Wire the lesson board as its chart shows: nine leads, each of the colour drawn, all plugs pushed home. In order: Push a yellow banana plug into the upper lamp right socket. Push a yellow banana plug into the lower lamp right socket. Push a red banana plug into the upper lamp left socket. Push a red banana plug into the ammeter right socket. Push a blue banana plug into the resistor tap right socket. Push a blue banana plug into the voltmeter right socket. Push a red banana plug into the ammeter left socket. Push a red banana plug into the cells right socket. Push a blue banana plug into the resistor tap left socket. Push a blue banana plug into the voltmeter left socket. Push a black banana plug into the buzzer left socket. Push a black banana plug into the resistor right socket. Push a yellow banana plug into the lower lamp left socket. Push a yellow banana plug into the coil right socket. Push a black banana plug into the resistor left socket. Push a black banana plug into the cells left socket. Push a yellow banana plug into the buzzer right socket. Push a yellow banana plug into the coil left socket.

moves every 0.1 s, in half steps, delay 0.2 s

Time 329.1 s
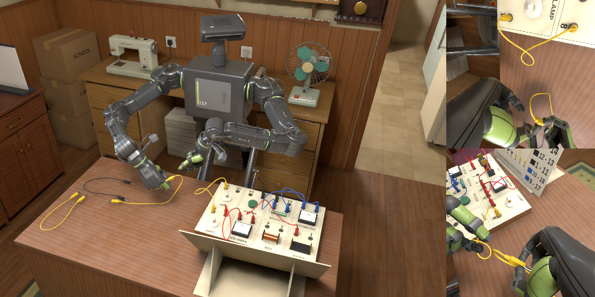C535 R455730520543574552542534416001t517535606i518556608m507545563r490543556l478542551e394695585 L470717524417552479466424445012t516472624i515434625m507456574r490460566l478461560e571686528

L500500500
hold
L501498503
hold
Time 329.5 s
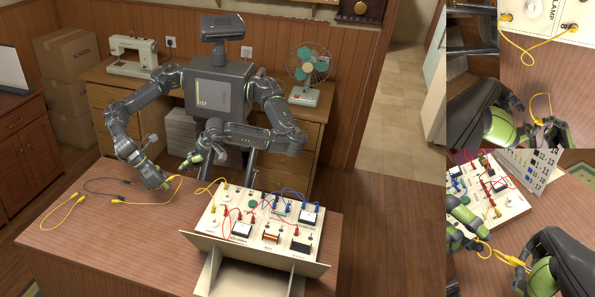C535 R455730520543574552542535416001t517535606i518556608m507545563r490543556l478542551e394695585 L470717524417552479467424445012t516472624i515434625m507456574r490460566l478461560e571686528

R501498503
hold
hold
hold
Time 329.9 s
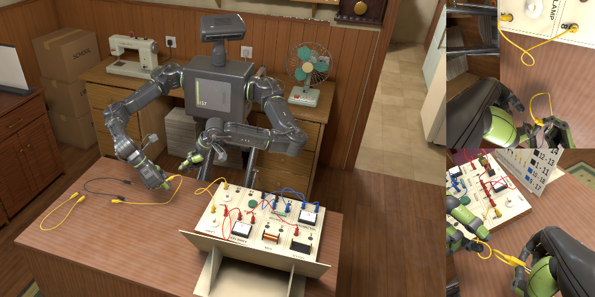C535 R455730520543574552542534416001t517535606i518556608m507545563r490543556l478542551e394695585 L470717524417552479467424445012t516472624i515434625m507456574r490460566l478461560e571686528

hold
hold
hold
hold
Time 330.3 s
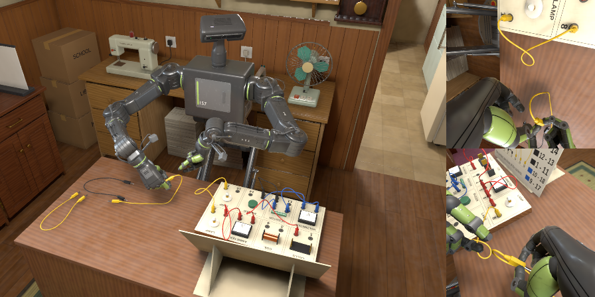C535 R455730520543574552542535416001t517535606i518556608m507545563r490543556l478542551e394695585 L470717524417552479467424445012t516472624i515434625m507456574r490460566l478461560e571686528

L486512498499498502500
L470526494499496502500
L462530492
L458526491
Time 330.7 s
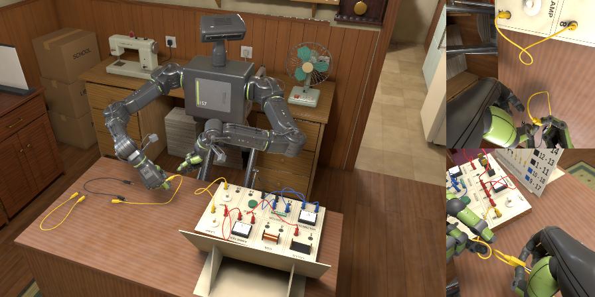C535 R455730520543574552542535416001t517535606i518556608m507545563r490543556l478542551e394695585 L466720523417551477468423444012t516472624i515434625m507456574r490460566l478461560e568688527

L466520494
L476512496497498501500
L489504500
L499500502500500500500
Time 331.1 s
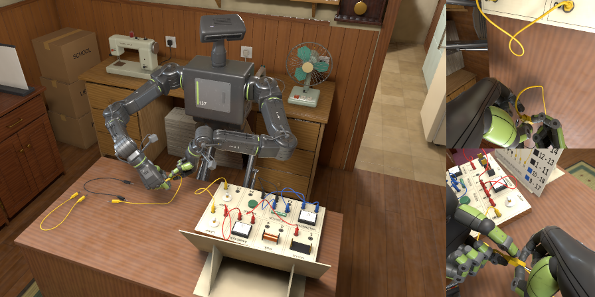C535 R455730520543574552542535416001t517535606i518556608m507545563r490543556l478542551e394695585 L459725521417551477468423445012t516472624i515434625m507456574r490460566l478461560e561690527

hold
Lt499496500i500503500
hold
Li500503500
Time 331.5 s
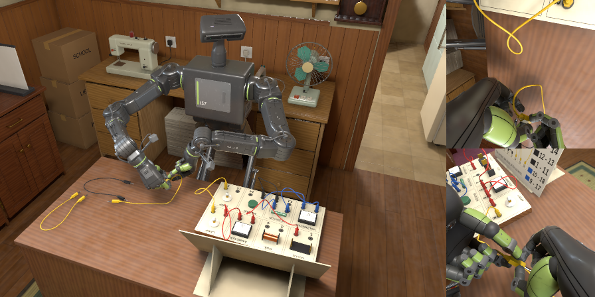C535 R455730520543574552542535416001t517535606i518556608m507545563r490543556l478542551e394695585 L458725521417551477468423444011t515471624i515435625m507456574r490460566l478461560e561690527

Lt500497500i500503500
Rt501511495i503486491m500501500 Lt500497500i500503500
Lt500497500i500503500
Lt500497500i500504500
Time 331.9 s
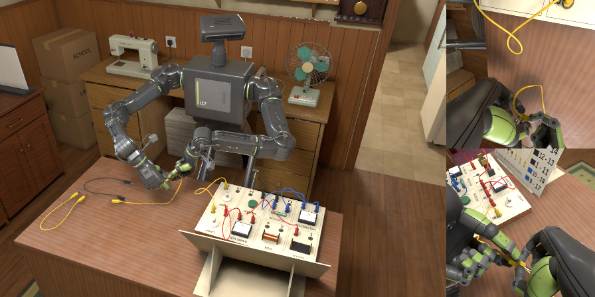C535 R455730520543574552542535416001t517535606i518556608m507545563r490543556l478542551e394695585 L458725521417551477468423444004t515467624i515439625m507456574r490460566l478461560e561690527

Lt500497500
hold
Lt501488496i502512496m500500498r500500498l501500498
Lt502480493i503520492m500500497r500500497
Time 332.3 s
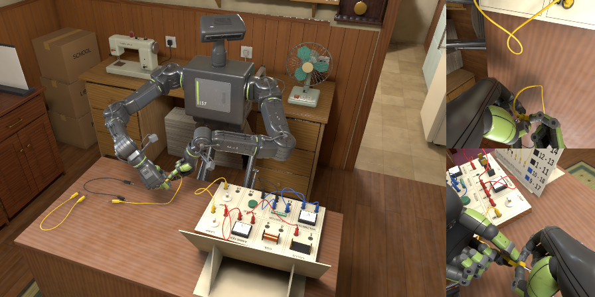C535 R455730520543574552542535416001t517534606i519556608m507545563r490543556l478542551e394695585 L458725521417551477468423444002t515465624i516441626m507456574r490460566l478461560e561690527

Lt502477491i504522490m500500497r500500497l501500497
Lt503478491m500500497r500500497
Lm500500497r500500497l501499497
L500498500m500500497r500500497
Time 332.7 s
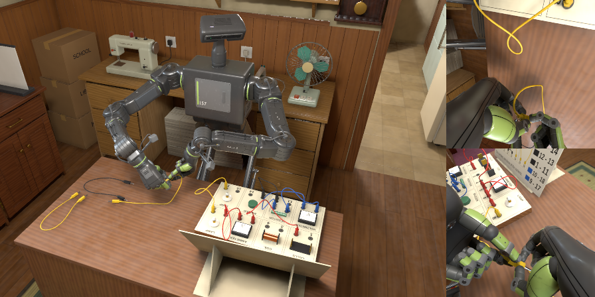C535 R455730520543574552542534416001t518534606i519556608m507545563r490543556l478542551e394695585 L458725521417551477468423444000t515463624i519442625m507456570r490460563l479461556e561690527

Lm500500497r500500497l500500498
Lm500500497r500499497l500500498
hold
Lm500500497r500499498l500499498
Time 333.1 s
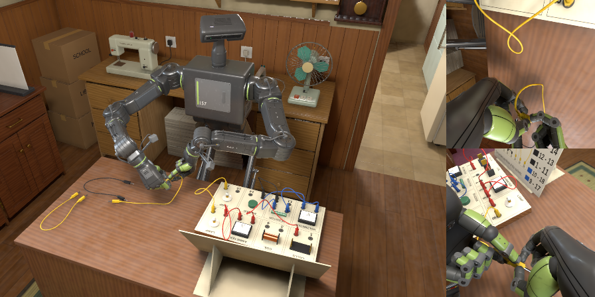C535 R455730520543574551542534416001t518534607i519556608m507545563r490543556l478542551e394695585 L458725521417551477468423444000t515463624i520442625m507456566r490460559l479460553e561690527

hold
hold
Rt500506497i501493496 Lm500499499r500499499l500499499
Rt499500500i500499500
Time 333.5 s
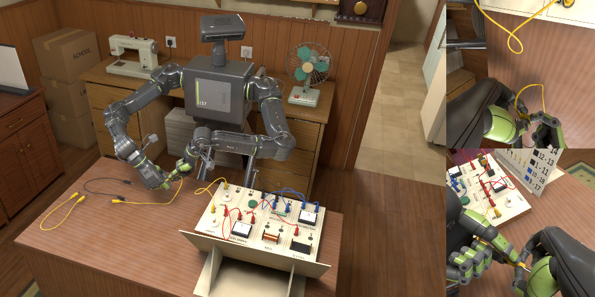C535 R455730520543574551542534416001t518534607i519556608m507545563r490543556l478542551e394695585 L458725521417551477468423444000t515463624i520442625m507456563r490459557l478459552e561690527

R501498503t500498500i500502500
Rt500496500i500504500 Lr499499499
Rt500491501i499510500m500499503r500499502l500499501
Rt500495500i499511499m500499506r501496503l501497503
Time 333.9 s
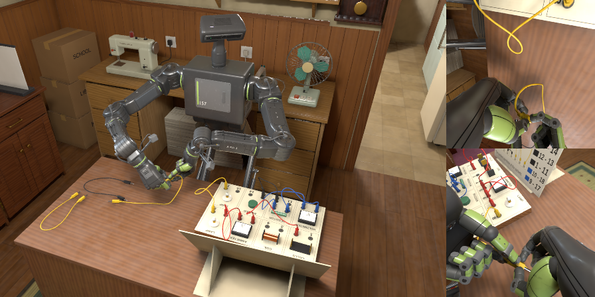C535 R455730520543574552542534416005t517532607i519558608m507545563r490543556l478542551e394695585 L458725521417551477468423444000t513462623i520442625m507455563r490458556l478458551e561690527

Rt500499499i499506500m500500506r500499505l501498505
Rm499500506r500499504
Ri500499500m499499505r500501505l500500502
Ri500499500m500499504l500500503
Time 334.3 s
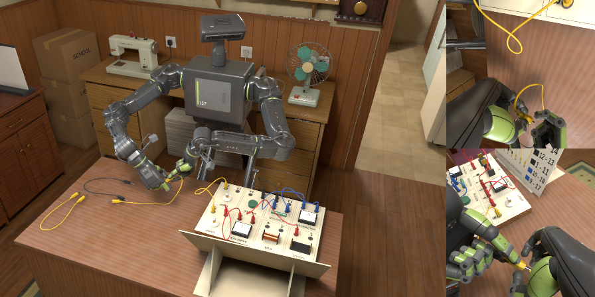C535 R455730520543574552542535416014t517527607i517567608m507545570r490541561l479539555e394695585 L458725520417551477468423444000t512462623i520442625m507455563r490457556l478458551e561690527

R488500497r500500502
R467502486m500500501r500500502
R442504483496502505500l501500502 L509492504500496500500
R422508490488508512500r500500501 L524484510502492496500
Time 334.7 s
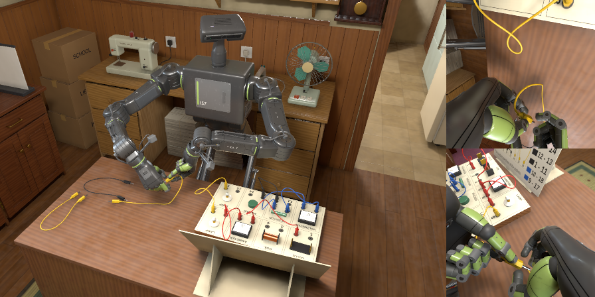C535 R452730519543574552542535416012t517528606i517566608m506543574r490541564l478539558e394695585 L458725521417551477468423444000t512462623i520442625m507455563r490457556l478458551e561690527

R403508503478514521500r500499501 L522480514506480492500
R393502515470518528500e441486570 L504484515508464486500
R388498521469520532500e440476578 L488492512511452481500
R386496520470520535500 L482494512517444477500
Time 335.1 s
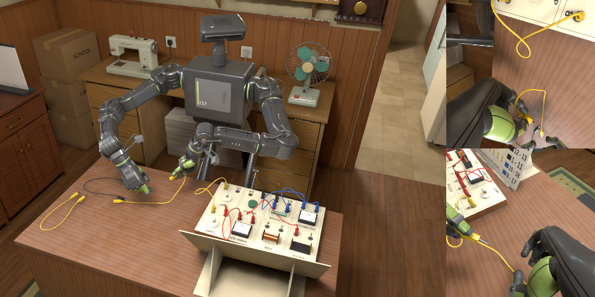C535 R431733517535587536529526408012t517528606i517566608m506543574r490540566l479539560e385692595 L462722522425557466474427437000t512462623i520442625m507455563r490457556l478458551e561688526

R390508518471520536500 L483494510519438476500
R397528516474520535500 L483492508520438478500
R410548517478518532500 L486494507522438484500e447482501
R424562515481516529500 L486494507523438486500e453486503
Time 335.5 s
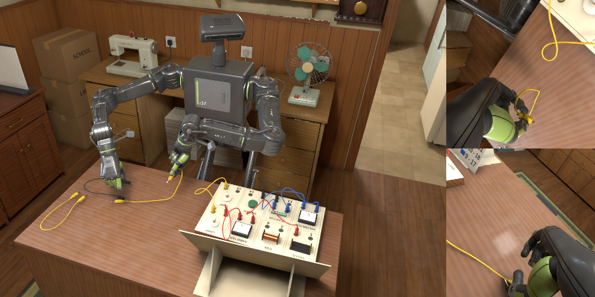C535 R405736520514598511509510401012t517528606i517566608m506543574r490540566l479539560e376690612 L459722523456573448495440420000t512462623i520442625m507455563r490457556l478458551e547683525

R450564509487510520500 L487494505526438490500e459490504
R478556506493504510500 L485494504527438492500
R495538502 L486496503528438495500
L488496503529438499500
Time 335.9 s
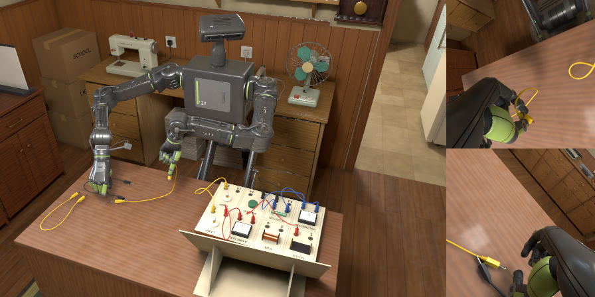C535 R392750522500600500500500400012t517528606i517566608m506543574r490540566l479539560e374693620 L456721524488586451530456415000t512462623i520442625m507455563r490457556l478458551e539681526

L488494502530438502500
R504496502 L490494502528440506500
L490496502526440509500
L491496500525438513500
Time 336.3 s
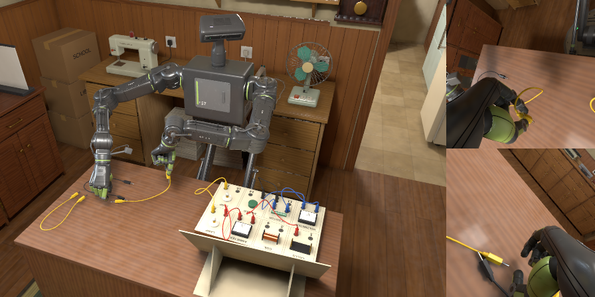C535 R392752522500600500500500400012t517528606i517566608m506543574r490540566l479539560e375694620 L454721525506595471567474431000t512462623i520442625m507455563r490457556l478458551e537683526

L493496501524440515500
L495496502521444516500e531516498
L497496503518454514500
L498498504513464510500
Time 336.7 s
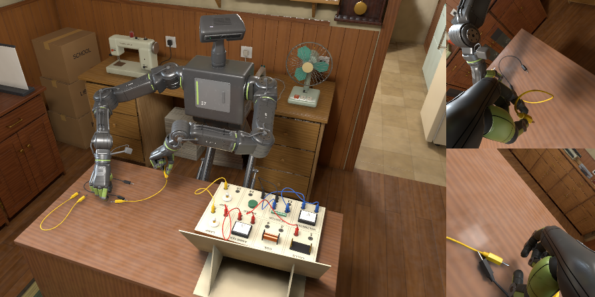C535 R392752522500600500500500400012t517528606i517566608m506543574r490540566l479539560e375694620 L451721526505600492593493465000t512462623i520442625m507455563r490457556l478458551e543688526

L499498502508476506500
hold
hold
hold
